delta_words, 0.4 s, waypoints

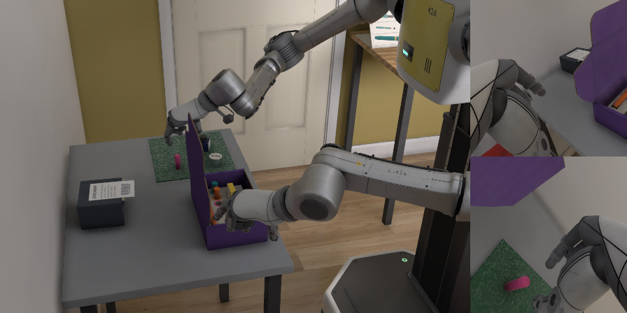R -162 806 1420, -18 94 29, -97 -11 -23, 25, tips 14 22 134, 16 79 135, 7 47 80, -11 43 71. L 19 714 914, -12 91 40, 96 21 -19, 74, tips 9 10 133, 16 -112 134, 7 -47 80, -11 -43 72. Base. Camera 898, 0 52 86, 100 0 0

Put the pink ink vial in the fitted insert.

R left 11 down 3 tipright 2 close 1t500499500i500500500m500500500r500500500 L right 0 close 1t500500500i500500501m500500500r500501501 B500500500
